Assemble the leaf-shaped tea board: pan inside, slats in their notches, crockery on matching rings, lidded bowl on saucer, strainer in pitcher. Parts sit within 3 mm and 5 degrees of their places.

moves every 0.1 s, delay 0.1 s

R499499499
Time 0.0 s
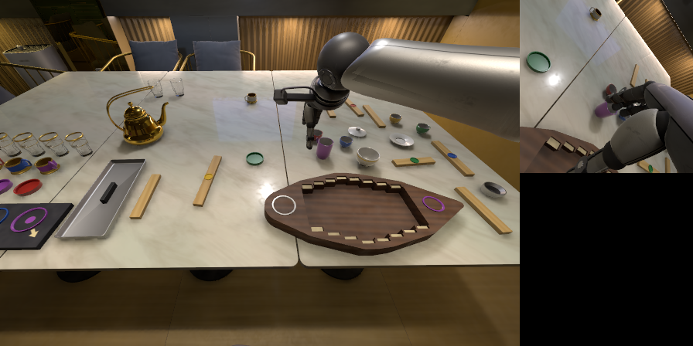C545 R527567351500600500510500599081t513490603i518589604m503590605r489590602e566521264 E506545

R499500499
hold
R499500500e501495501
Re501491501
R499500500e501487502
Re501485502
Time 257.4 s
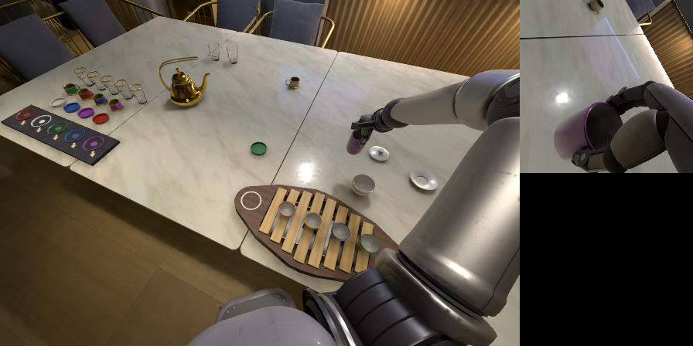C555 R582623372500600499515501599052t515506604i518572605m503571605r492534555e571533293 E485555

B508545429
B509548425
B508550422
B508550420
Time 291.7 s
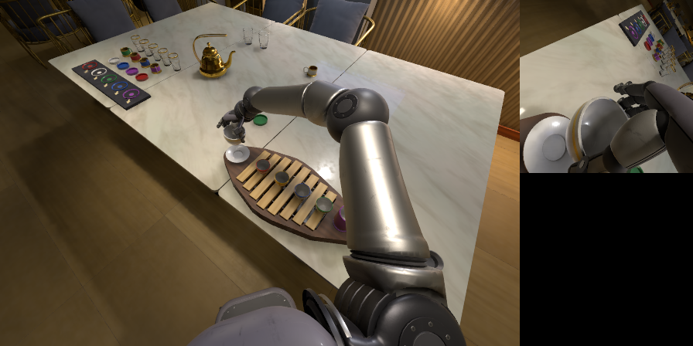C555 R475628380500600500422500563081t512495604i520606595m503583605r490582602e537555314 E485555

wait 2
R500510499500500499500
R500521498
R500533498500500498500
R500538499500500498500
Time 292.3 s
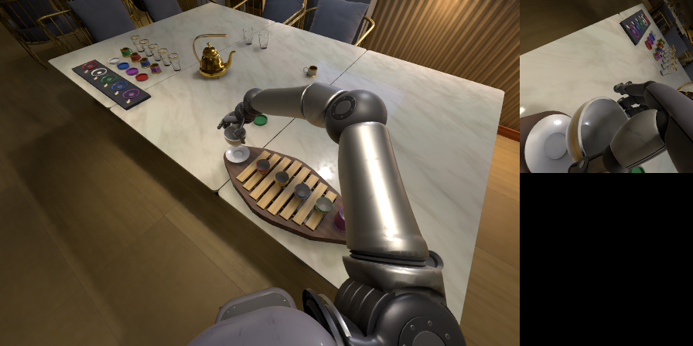C555 R475631380500600500422500563081t512495604i520606595m503583605r490582602e536556314 E485555

R500535499
R499528499
R499517499501500499500
hold
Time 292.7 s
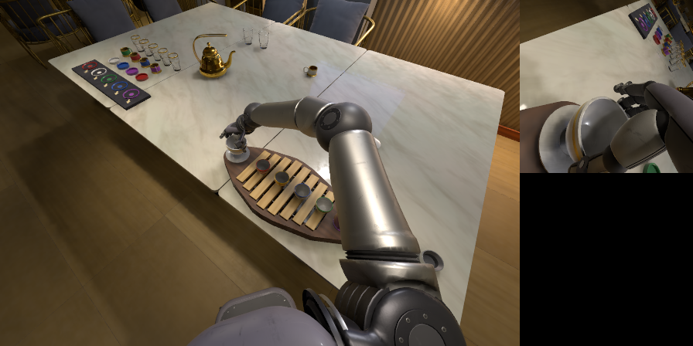C555 R475642380502600499422502563081t512495604i520606595m503583605r490582602e534563316 E485555

hold
hold
hold
R499501499
R499502498
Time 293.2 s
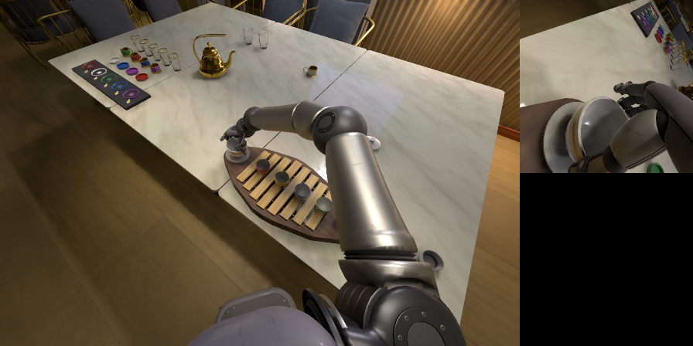C555 R475644380503600500422502563081t512495604i520606595m503583605r490582602e533564316 E485555

R499504498
R500504499
R500503499
hold
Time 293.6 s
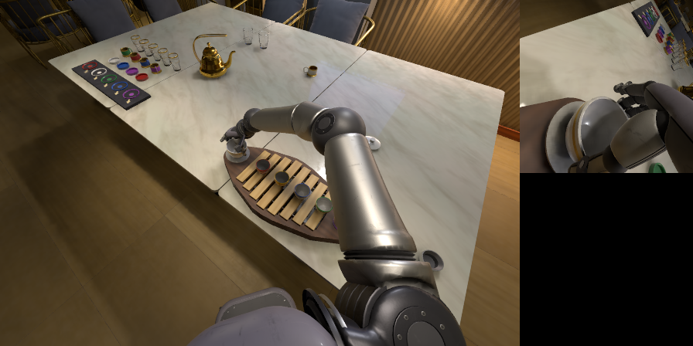C555 R475646380503600500422502563081t512495604i520606595m503583605r490582602e533565316 E485555

hold
hold
Rt499496500m500507500r500505500
Rt500489497m500512498r500510498
Rt501490497m500514497r500511497
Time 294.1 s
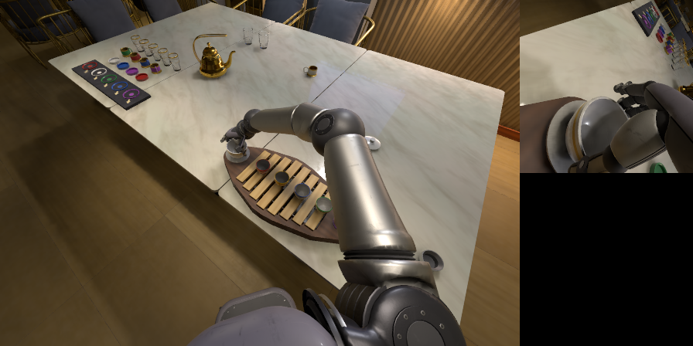C555 R475646380503600500422502563081t511495604i520606595m503584606r490583602e533565316 E485555

Rt501489496m500511498r500508498
Rt501496499m500503500
Rt501500500m500499501
Rt500503501m500497501r500501501
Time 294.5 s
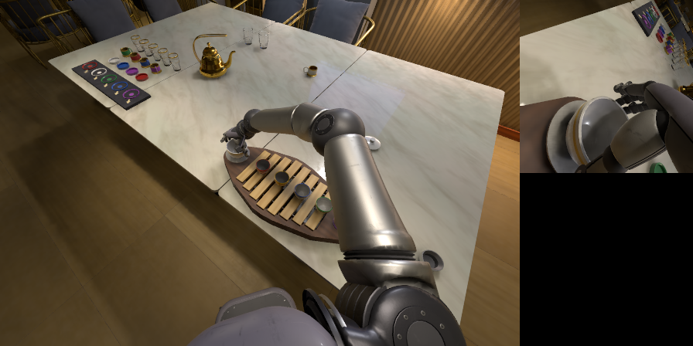C555 R475646380503600500422502563081t512483601i520606595m503598604r489594600e533565316 E485555

Rt500503501
Rt500502501
hold
hold
R499492499
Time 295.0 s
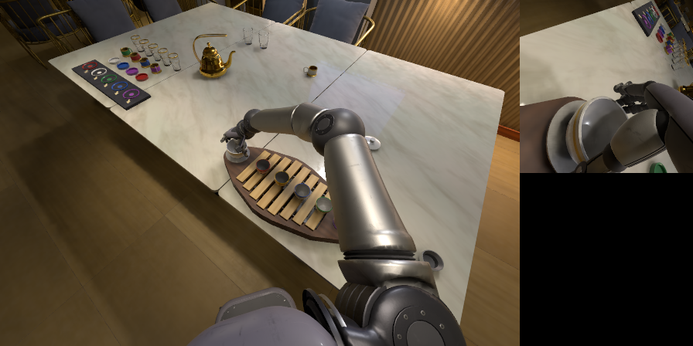C555 R475646380503600500422502563081t513486602i520606595m503596604r489595601e533565316 E485555

R501484499
R508473499500502500500
R518466499500504500500
R538471499500507501500
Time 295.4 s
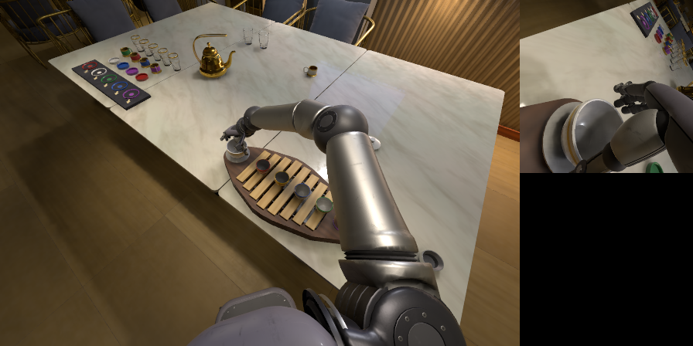C555 R476643380503600500422502563081t513486602i520606595m503596604r489595601e534562316 E485555

R557479499500510501500
R572487499500513501500
R578490499500514501500
R579492498500515500500
